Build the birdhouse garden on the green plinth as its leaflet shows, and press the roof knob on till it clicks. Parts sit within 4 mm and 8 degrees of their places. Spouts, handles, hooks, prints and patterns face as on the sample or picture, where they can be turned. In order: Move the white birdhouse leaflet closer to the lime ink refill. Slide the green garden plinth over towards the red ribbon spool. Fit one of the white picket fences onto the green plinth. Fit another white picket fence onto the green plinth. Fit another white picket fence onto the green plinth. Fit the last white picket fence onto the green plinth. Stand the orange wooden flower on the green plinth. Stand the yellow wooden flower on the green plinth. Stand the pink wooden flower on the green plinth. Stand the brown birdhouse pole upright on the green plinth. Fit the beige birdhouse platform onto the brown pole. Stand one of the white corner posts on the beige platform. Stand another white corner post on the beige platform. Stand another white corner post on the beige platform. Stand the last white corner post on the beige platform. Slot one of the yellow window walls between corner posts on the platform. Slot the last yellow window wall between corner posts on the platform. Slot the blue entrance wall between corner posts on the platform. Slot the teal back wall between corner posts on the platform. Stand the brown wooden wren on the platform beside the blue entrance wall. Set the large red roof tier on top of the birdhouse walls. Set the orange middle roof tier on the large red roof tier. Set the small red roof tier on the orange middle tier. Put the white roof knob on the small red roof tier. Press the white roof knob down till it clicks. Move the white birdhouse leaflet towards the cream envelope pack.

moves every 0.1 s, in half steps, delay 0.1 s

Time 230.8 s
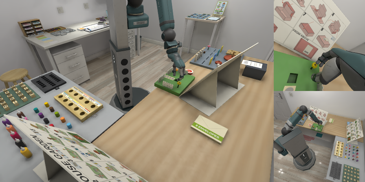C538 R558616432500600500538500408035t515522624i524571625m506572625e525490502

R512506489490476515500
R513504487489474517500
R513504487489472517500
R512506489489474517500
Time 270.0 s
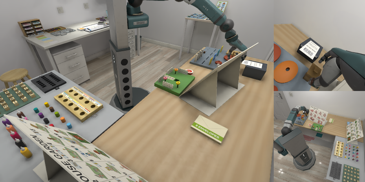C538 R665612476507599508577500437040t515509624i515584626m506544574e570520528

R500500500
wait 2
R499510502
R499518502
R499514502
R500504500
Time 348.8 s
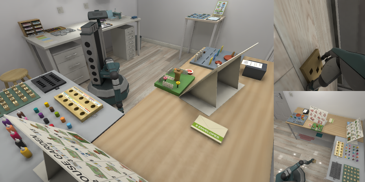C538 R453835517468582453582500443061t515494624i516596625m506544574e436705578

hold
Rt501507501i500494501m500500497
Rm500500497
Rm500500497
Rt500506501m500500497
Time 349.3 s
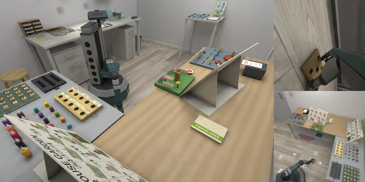C538 R453835517468582453582500443058t515497625i515596626m506544569e436705578

hold
Rm500500497
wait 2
R499500497506506495500m500501498
R499500496511512491500
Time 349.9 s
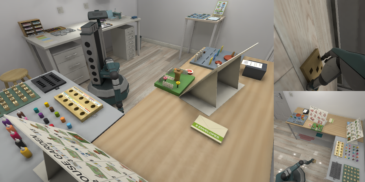C538 R453835517468583455582500442058t515497625i515596626m506544565e436704578

R499498496514516488500
R499498496518520485500
R497498495518524483500
R497498495518526483500
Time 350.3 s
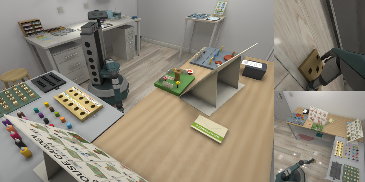C538 R453835517472591469572499431060t514496625i515597626m506545564e435703578

R497498495518526483500
R499498496516528482500
R497498495514528481500
R497498497512530481500
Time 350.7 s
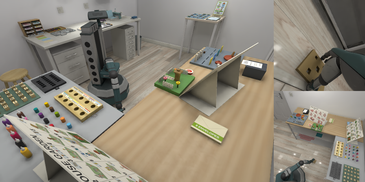C538 R452835517480597486557500418060t515496625i515597626m506545564e434701578

R497498497510530480500
R497498497510530480500
R497500497510530480500
R497500497508528482500
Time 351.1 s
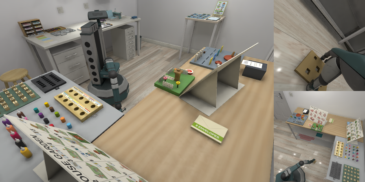C538 R452835516492600497537500407060t515496625i515597626m506545564e433701577

R496500499506528481500
R496500501504530480500
R496500501505530478500
R496500501503530478500
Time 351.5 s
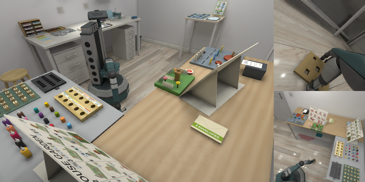C538 R452835517507600501517500401060t515496625i515597626m506545564e431701577

R496500501500530479500
R496500501500528479500
R496500501501528477500
R496502501499528477500
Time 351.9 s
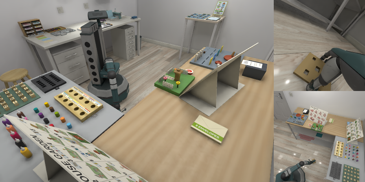C538 R452835517523597499495500400060t515496625i515597626m506545564e430702576

R495502503497528476500
R495502503495526475500
R495502503495524477500
R497502503494522479500
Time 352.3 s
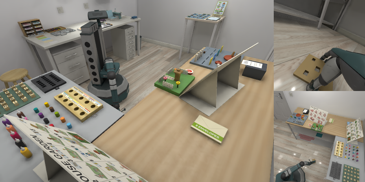C538 R452835517538592490475500403060t514496625i515597626m506545564e429704576

R497502501495516484500
R497502501497512489500
R496502501498506493500
hold
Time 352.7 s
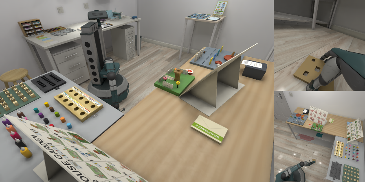C538 R451835517545588484467500406060t515496625i515597626m506545564e429705576

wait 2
R500500500t501503501i500496501
Rt499500500i500500501
Rt500498500i500502500
Rt500496499i500504499
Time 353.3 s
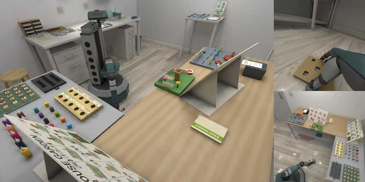C538 R451835517545588484467500406063t515494625i515599626m506545564e429706576

Rt500494498i500506498m500499502
Ri500506498m500499505
Rm500500506
Rm500500506
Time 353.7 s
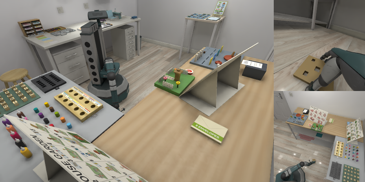C538 R451835517545588484467500406071t515489623i515605624m506544569e429706576

Rm500500505
hold
hold
Rm500500501
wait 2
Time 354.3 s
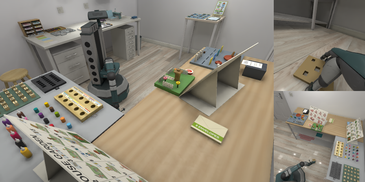C538 R451835517545588484467500406071t515488623i515606624m506544574e429706576

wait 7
R498502499501498503500
R497502497
R497502497501498503500
hold
R500500500
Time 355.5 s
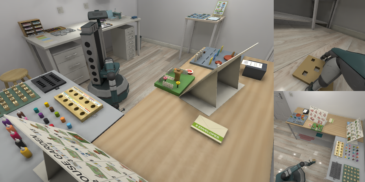C538 R451836516544589485468500405072t515488623i515606624m506544574e429706576

hold
hold
Rt500511502i500489502
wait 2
Rt500503500
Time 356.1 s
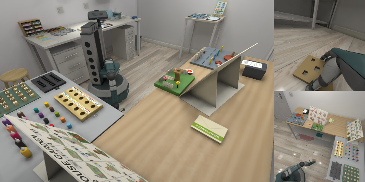C538 R451835516544589485468500405061t515494624i515597625m506544574e429705576

Rt500507501i500494501
Rt500514502i500487502m500500497
Rt500519502i500482502
Rm500500497
Rt499519501i500482501m500500497
Rm500500497
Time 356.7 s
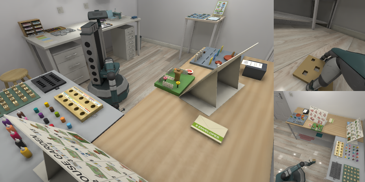C538 R451835516544589485468500405059t516496624i515596626m506544570e429705576

Rm500500497
hold
Rm500500497
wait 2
R499496502i501483501m500500497
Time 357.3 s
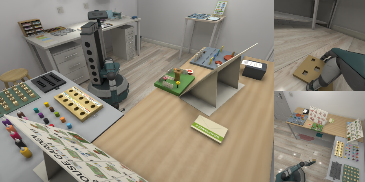C538 R451835516544589485468500405059t516496624i515596625m506544566e429705576

R499488502
R500478500
R501474498
R501474498
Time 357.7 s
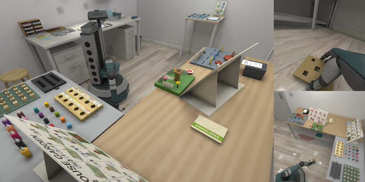C538 R451831516544589485468500405058t514497624i515596625m506544563e429702576

R500478500
R500484500
R500492500t501518502m500501499
R500496500
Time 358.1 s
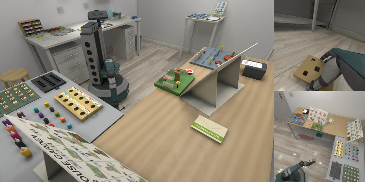C538 R451828516544589485468500405059t514497624i515596625m506544563e429698576

R500498500
hold
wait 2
R500480500
R500460500t502518501
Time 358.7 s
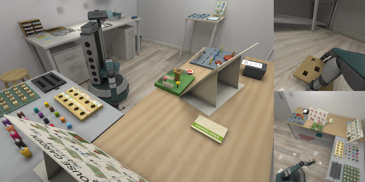C538 R451827516544589485468500405059t514496624i515596625m506545562e429697576

R500440500
R500428500
R500418500
R500416500
